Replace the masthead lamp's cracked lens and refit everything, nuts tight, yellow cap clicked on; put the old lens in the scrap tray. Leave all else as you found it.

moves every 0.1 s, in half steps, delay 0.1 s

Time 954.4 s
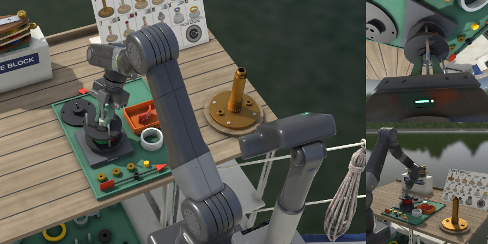C549 R468865558476591467581500442023e505745516

hold
R499500497500500500515
hold
hold
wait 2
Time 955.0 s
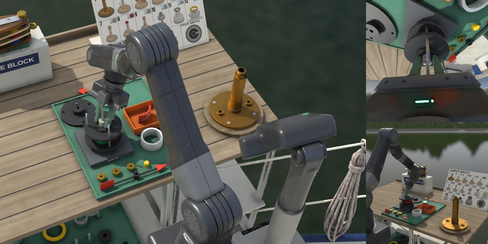C549 R468866558476591467581500442038e505745516

hold
R503496499
R503482499
R501466498
R501446498
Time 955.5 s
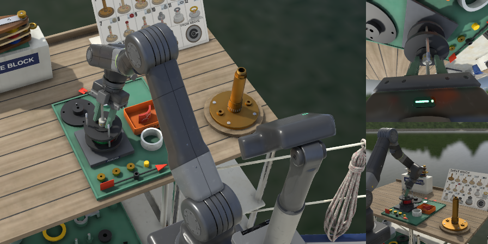C549 R468863558476591467581500442038e506743514

R501430498
R501422498
R501422498
R501422498
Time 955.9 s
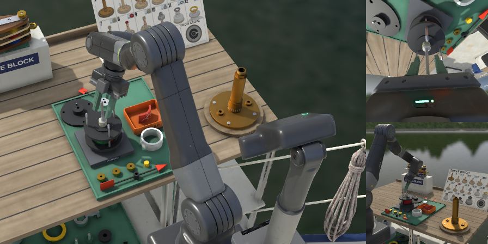C549 R468847558476592467581500441038e510737508

R506428499499500502540
R524450499499500502540
R549480501500498500540
R579518504501496498540
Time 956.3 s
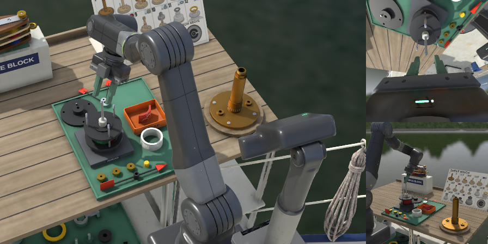C549 R471836558476591467581500442038e516733504

R599548505504488498540
R607572505514458493520
R600584508527428489500
R586590508534412489500
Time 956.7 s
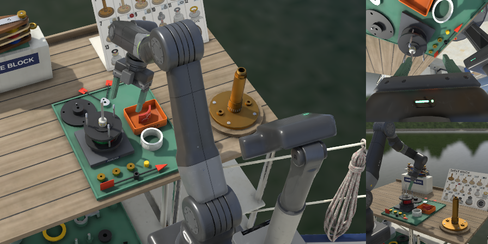C549 R494850560489595471595501467085e519734508

R570594510538408494500
R551598509536410500500
R535596509533420505500
R520578506524442504500
